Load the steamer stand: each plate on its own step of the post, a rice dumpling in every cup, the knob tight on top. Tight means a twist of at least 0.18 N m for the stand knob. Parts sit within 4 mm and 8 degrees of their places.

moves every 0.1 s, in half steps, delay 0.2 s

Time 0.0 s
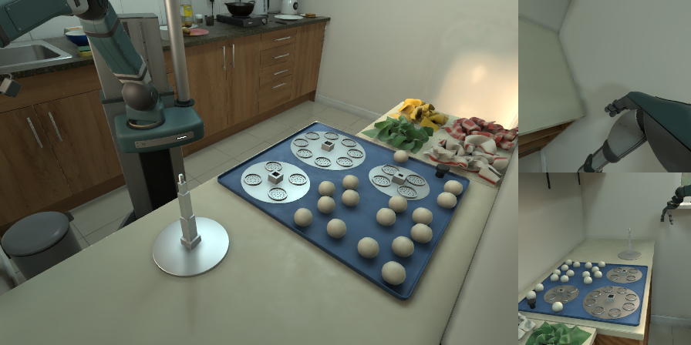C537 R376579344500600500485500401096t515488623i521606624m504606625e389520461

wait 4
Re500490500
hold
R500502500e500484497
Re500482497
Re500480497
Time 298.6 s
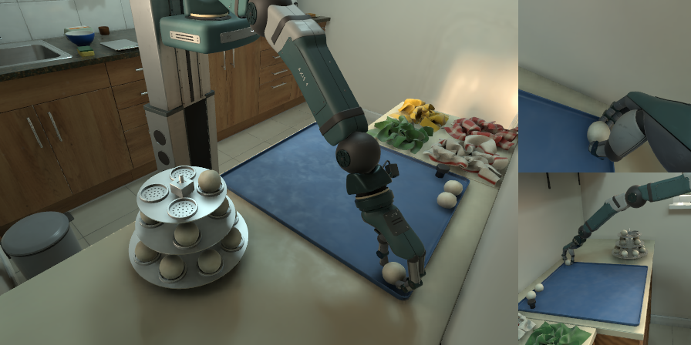C537 R564614335513599497541492409034t515522624i521572625m504571625e503519426

R501430499
R501404499
R500392500
R499390501
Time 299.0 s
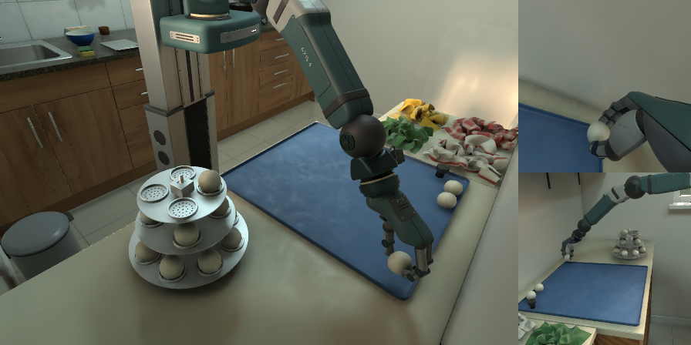C537 R564600335513599496541491409033t515522625i521571626m504570625e503504426

R497390500
R490398501500502500500
R464428506500504500500
R436458510501508501500
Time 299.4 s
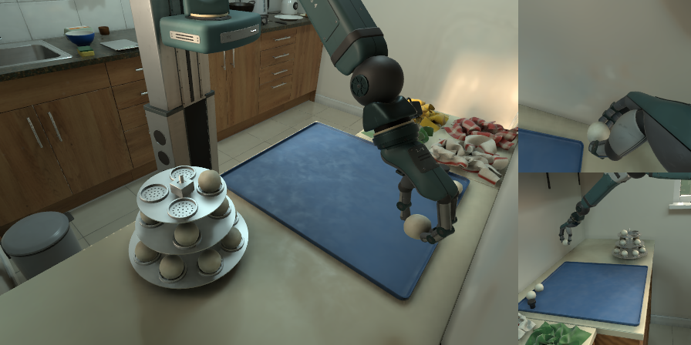C537 R563577335513599496540491409033t515522625i521571626m504570625e501485428

R410480512503512500500
R396490514501514501500
R390494514500514500500
R389494516500514500500
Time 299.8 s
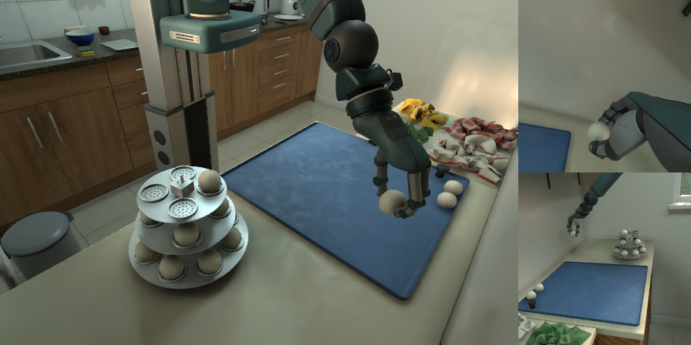C537 R545571338513599495533491406033t515523625i521571626m504570625e493470430

R388494514501516501500
R388494514501516501500
R388494514501516501500
R388494514501518501500
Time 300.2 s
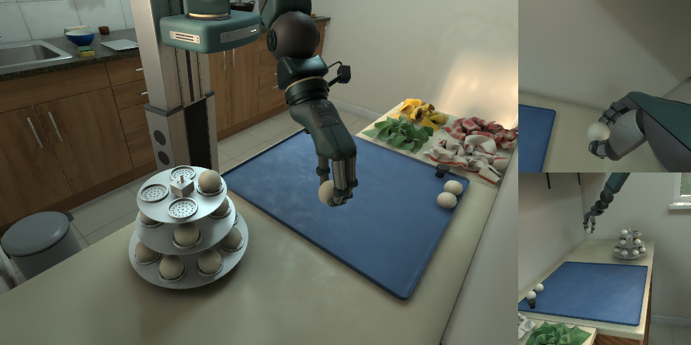C537 R521569341513599493521491403032t515523625i521571626m504570625e483459432

R386496515501518501500
R386496515501518501500
R388494514501518501500
R386492513500520500500
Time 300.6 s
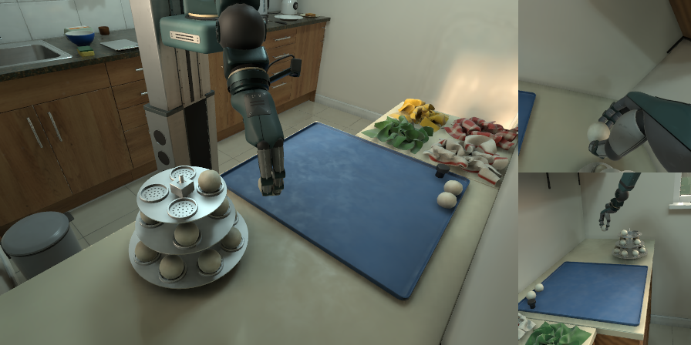C537 R497568345511599492508491401032t515523625i521571626m504570625e473453434

R385494514500520500500
R386494515501520501500t500505499i500496499m500498499
R388494514501520501500
R390498514500520500500
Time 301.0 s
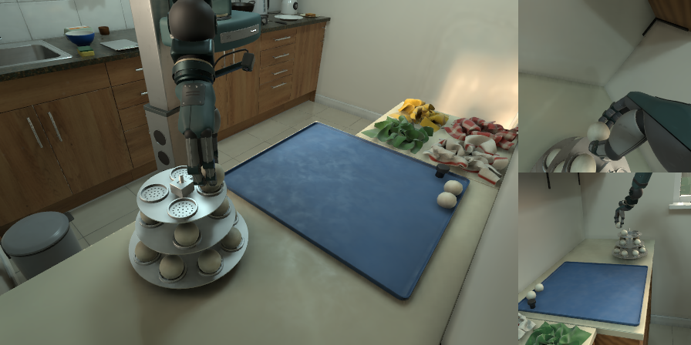C537 R473567348510599491493491401032t515523625i521570626m504569625e462448437

R408512512500516500500
R432526509500512500500
R462536506
R484536504
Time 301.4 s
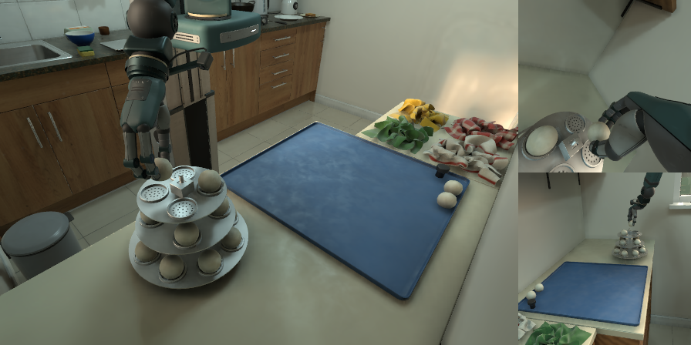C537 R453569351509599489480491402031t515523624i521570626m504569625e455449437

R496522501500500500500
R497508500500500500500
hold
R500498500
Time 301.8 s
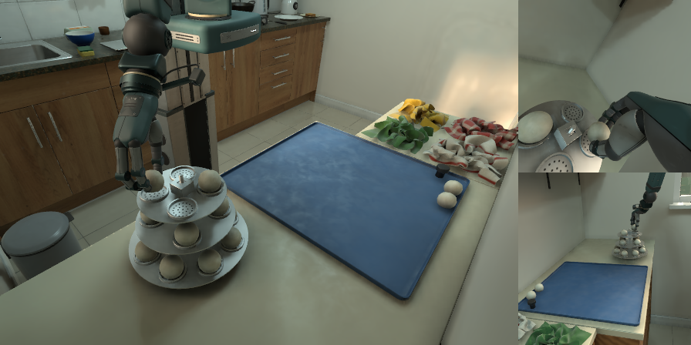C537 R452574351509599489479491403031t515523624i521570626m504569625e453452434

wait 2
R500506500
R500512500
R501514501
R500514503t501503499m500499500
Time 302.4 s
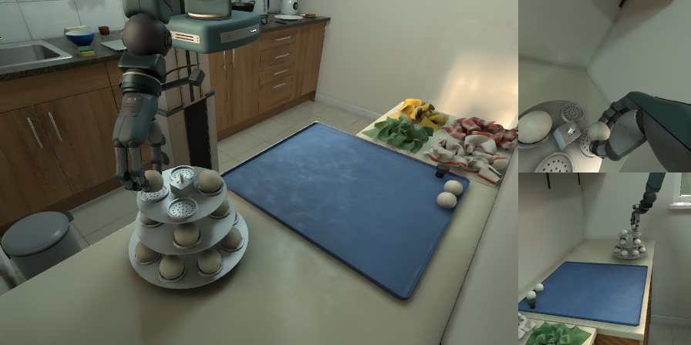C537 R451575351508599489479491403031t515523624i521570626m504569625e453452433

R500510503t500501500i500499500m500499500
R500504500t500499500i500501500m500501500
Rt500497500i500504500m500504500
Rt500495500i500506500m500506500
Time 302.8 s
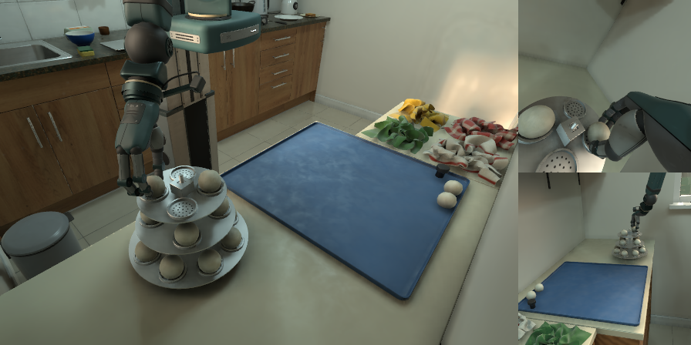C537 R452578352508599489479491403032t515523624i521570626m504569625e453454432

Rt500492500i500508500m500508500
Rt500494500
Ri500503500m500504500
hold
